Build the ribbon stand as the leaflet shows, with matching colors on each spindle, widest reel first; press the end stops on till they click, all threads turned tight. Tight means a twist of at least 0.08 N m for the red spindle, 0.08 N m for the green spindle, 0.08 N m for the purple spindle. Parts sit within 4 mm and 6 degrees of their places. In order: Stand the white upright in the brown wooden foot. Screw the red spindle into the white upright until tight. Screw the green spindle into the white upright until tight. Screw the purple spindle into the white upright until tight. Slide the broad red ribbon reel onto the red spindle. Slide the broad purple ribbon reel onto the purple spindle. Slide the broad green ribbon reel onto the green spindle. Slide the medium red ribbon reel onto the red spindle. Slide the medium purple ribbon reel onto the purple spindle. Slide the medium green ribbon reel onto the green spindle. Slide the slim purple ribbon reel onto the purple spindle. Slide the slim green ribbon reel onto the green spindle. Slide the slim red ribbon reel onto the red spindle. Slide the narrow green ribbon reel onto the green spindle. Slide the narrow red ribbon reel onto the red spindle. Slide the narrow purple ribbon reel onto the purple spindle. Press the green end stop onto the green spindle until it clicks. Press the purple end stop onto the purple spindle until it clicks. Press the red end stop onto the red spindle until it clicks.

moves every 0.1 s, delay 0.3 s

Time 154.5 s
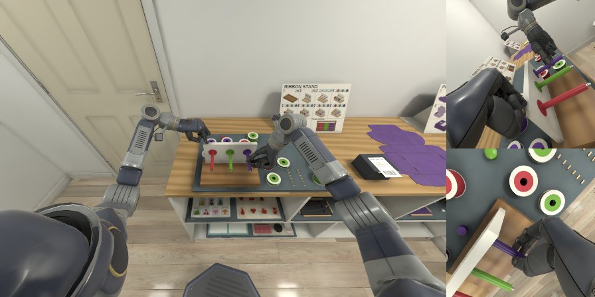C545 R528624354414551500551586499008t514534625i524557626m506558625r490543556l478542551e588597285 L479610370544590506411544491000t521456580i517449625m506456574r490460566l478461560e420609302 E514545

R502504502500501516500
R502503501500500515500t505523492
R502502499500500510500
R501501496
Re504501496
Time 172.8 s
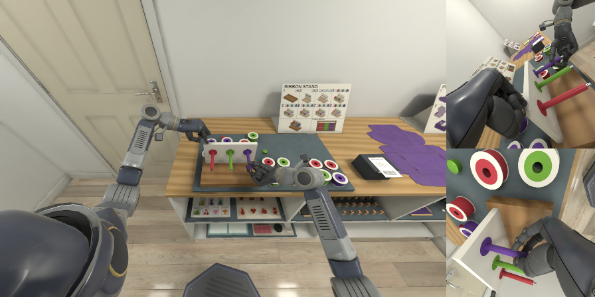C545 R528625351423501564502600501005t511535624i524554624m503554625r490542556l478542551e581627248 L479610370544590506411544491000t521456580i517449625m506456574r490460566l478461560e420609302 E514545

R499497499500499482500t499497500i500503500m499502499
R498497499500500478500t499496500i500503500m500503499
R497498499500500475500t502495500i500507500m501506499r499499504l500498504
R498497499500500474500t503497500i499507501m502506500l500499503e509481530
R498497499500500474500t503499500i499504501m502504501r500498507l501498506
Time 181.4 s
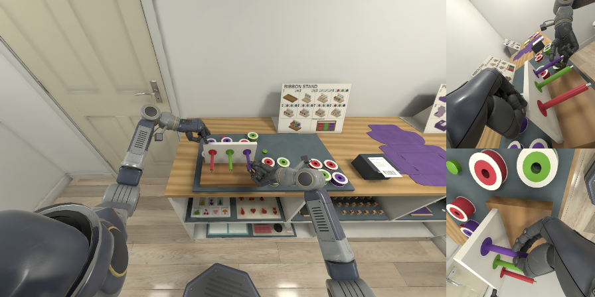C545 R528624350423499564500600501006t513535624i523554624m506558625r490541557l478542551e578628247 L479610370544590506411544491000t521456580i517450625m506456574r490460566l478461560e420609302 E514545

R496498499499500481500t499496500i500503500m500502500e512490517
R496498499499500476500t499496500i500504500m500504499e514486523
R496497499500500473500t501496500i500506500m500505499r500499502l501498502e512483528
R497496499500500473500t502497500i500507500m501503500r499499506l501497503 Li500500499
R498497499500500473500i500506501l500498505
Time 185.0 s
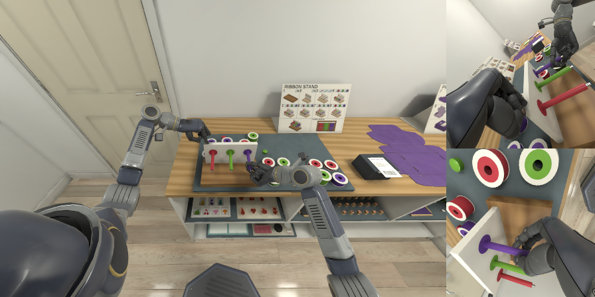C545 R526624350423501563502600500001t512539623i525558625m506550623r490541557l478541552e579628248 L479610370544590505411544491000t521456580i517448626m506456574r490460566l478461560e421609302 E514545

Rt507523490i496486494m500496498 L501511499
R506500500500500497500t502508498i500495499m500499500 L501501499
R506500500500501494500t500499500i502500500m500501500 L502489500i501504498
R505499500501501492500t500498500i501502500m500502500 L502480500
R505499499501500492500t501498500i501503500m500503500 L500475497i500499500e494489506
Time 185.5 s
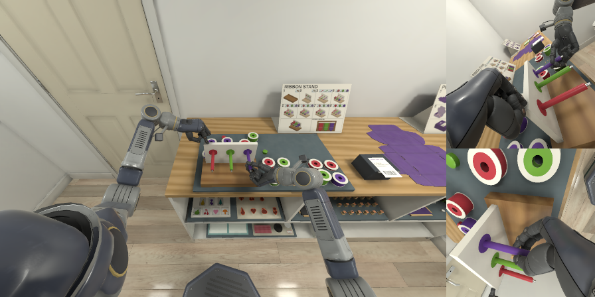C545 R526624350422500563501600501001t513539623i523559625m506550623r490543556l478542551e579628248 L479610370543590505411544491000t521456580i517448626m506456574r490460566l478461560e421608302 E514545

R504498498500500492500t501497500i501504500m500504500 L492478492501498499500i500499500
R504497498500501492500t503489500i500510500m500514500r500500503l500500503e508494506 L483480488501496498500
R511496496500500493500t503489500i499507500m500516500r500498506l501498505 L474477484502494496500i500499500
R521494495500499492500t502497500i499500500m500509500r500499504l500499503 L467472481503492495500i499497501
R523495498500497491500t501494500i499505500m500508501r500498505l501498505 L463470479503491495500
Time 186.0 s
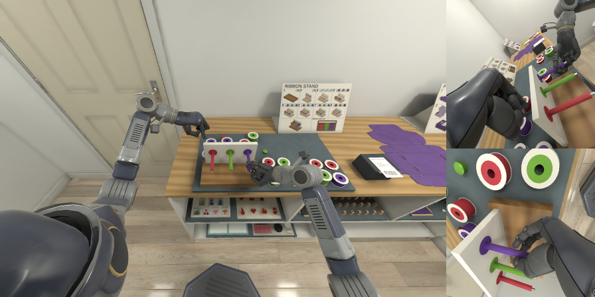C545 R527624350423510563514599501011t512533624i525562625m506556624r490543556l478542551e580626250 L477600369543590505410543490000t521456580i518455624m506456574r490460566l478461560e418605303 E514545

R522497504499495489500t500487500i499514500m500512501r500499505 L463469479502492495500i500498501
R524499508498493487500t500479500i499522500m500520501r500498503 L464469480501493497500i500498501
R525499510498491485500t500482500i500518500m500517500r500500502l500500502 L465469480499493499500e480490491
R526499511498490485500 L467470480497494502500
R525499511498490485500e519476519 L470472481496496505500
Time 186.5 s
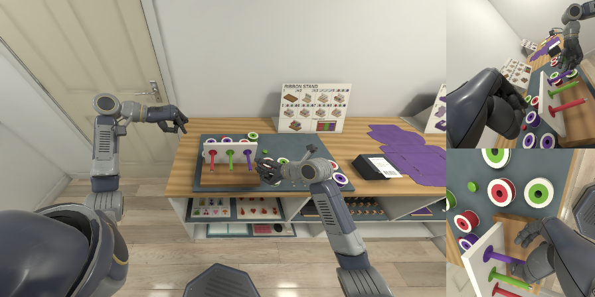C545 R537623350424524560531595501039t515520624i524574626m506575625r490541564l479539558e586622253 L460585359549586517417551479000t521456580i518454624m506456574r490460566l478461560e411608294 E514545

R526500510499491485500e517476517 L477478484496498507500e478475498
R526500510499491484500 L485485489496499506500e479476495
R525499510498491484500 L493493494e487486495
R524499510498491485500 L498498498499500501500e496495499
R524500510498491485500
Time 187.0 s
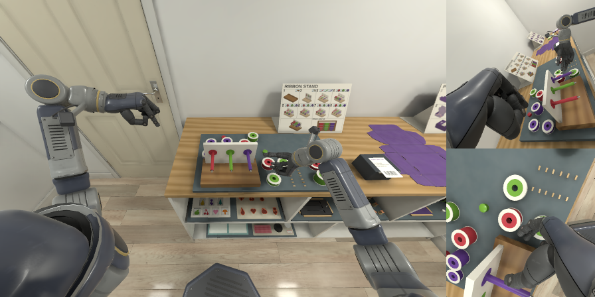C545 R553624356425550544558581507075t515502624i524592626m506592625r490540566l478539560e598608265 L441570349541590517416544468000t521456580i518453624m506456574r490460566l478461560e397596290 E514545

R523499510498491485500
R522499509498491484500
R522499509498491484500 L501499498
R521499509498491485500
R519500508498491485500
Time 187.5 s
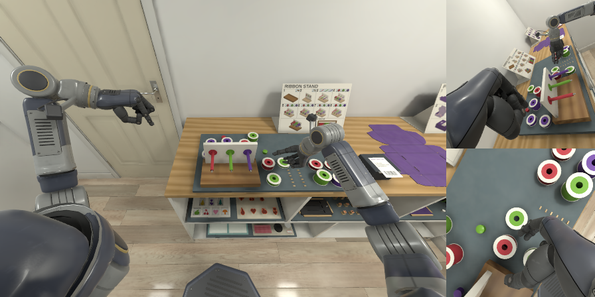C545 R565624361435570530576564516075t515502624i524592626m506592625r490540566l478539560e601598271 L440569348540591515416542467000t521456580i518453624m506456574r490460566l478461560e396594289 E514545

R519500508498492484500
R519499508497492484500
R517499507497491485500
R516499507497491485500e499483509
R516499507497491485500
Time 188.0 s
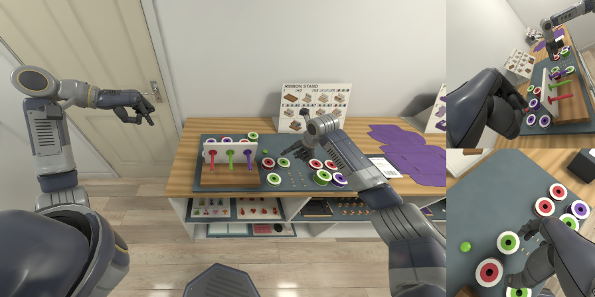C545 R577625366455588517587540528075t515502624i524592626m506592625r490540566l478539560e602589277 L440569348540591515416542467000t521456580i518453624m506456574r490460566l478461560e396594289 E514545

R516499507498492484500
R514500506498492484500
R512499506497491486500
R511499504497493488500
R508500502498495491500
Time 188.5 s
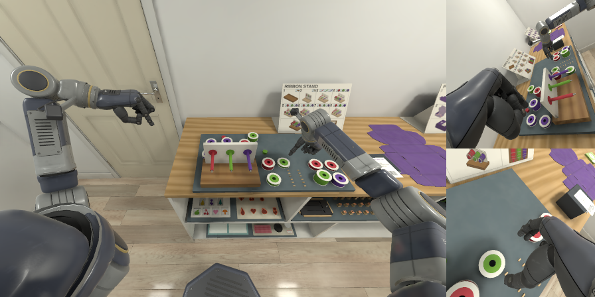C545 R588625371484599505589512543075t515502624i524592626m506592625r490540566l478539560e600580283 L440569348540591515416542467000t521456580i518453624m506456574r490460566l478461560e396594289 E514545

R504500501499497495500
hold
hold
hold
hold
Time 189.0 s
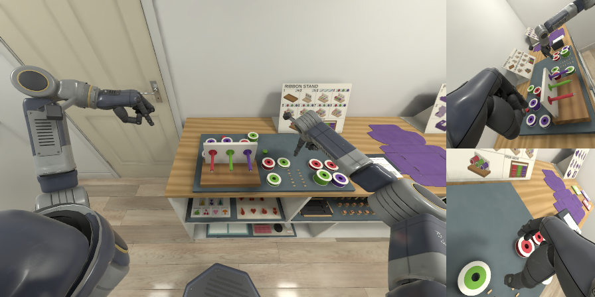C545 R592625373501600500585500552075t515502624i524592626m506592625r490540566l478539560e599578285 L440569348540591515416542467000t521456580i518453624m506456574r490460566l478461560e396594289 E514545

R501500498
R501499497
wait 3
B500499504
B500496514
B500491528
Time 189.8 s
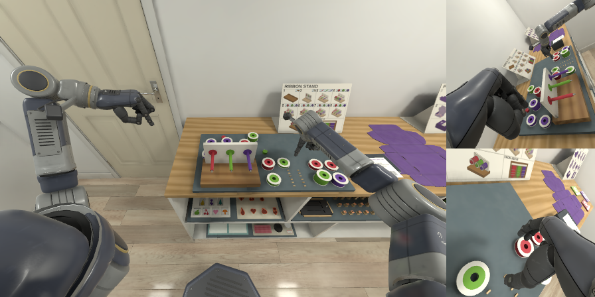C545 R593625373500600500586500552075t515502624i524592626m506592625r490540566l478539560e599579285 L440569348540591515416542467000t521456580i518453624m506456574r490460566l478461560e396594289 E514545

B501486542
B501483554
B502480563
B502479568
B502478570
